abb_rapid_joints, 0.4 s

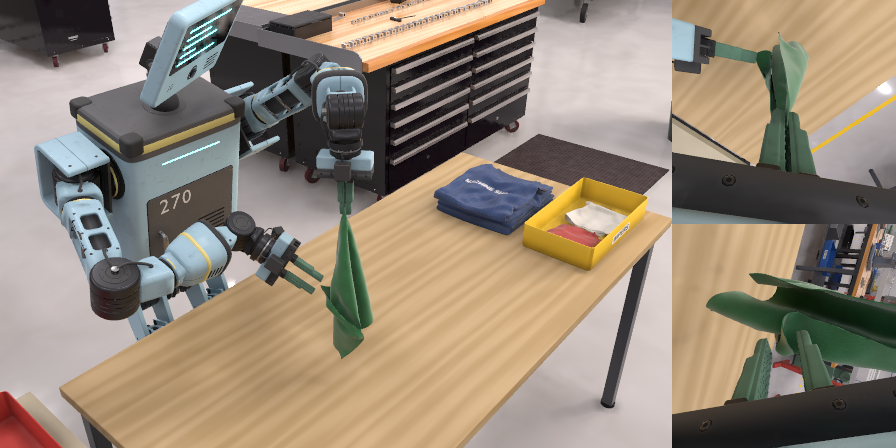R joints 86 24 -91 118 -164 73 -27, 490 23 230, 78 36 -51, 33 46 83, 26. L joints 135 6 -117 54 -49 89 164, 556 63 432, 5 -6 -100, 84 54 1, 2. Torso joints 504. Base. Camera 1406 -871 1138, -59 63 -51, 74 68 -2
T_ROB_R: MoveAbsJ [85.8,24.1,-91.3,118.4,-163.5,72.9,-26.7], vmax, fine, tool0;
T_ROB_R: g_MoveTo 26.4;
T_ROB_L: MoveAbsJ [134.9,5.9,-117.4,54.3,-48.9,88.7,163.7], vmax, fine, tool0;
T_ROB_L: g_MoveTo 2.0;
Set_torso [504.2];
Set_base [0.0,0.0,0.0];

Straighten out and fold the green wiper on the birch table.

T_ROB_R: MoveAbsJ [87.7,22.3,-94.5,113.4,-163.6,68.7,-24.6], vmax, fine, tool0;
T_ROB_L: MoveAbsJ [134.8,5.9,-117.5,54.3,-48.9,88.7,163.7], vmax, fine, tool0;
T_ROB_L: g_MoveTo 0.0;
Set_base [-0.1,0.2,0.0];
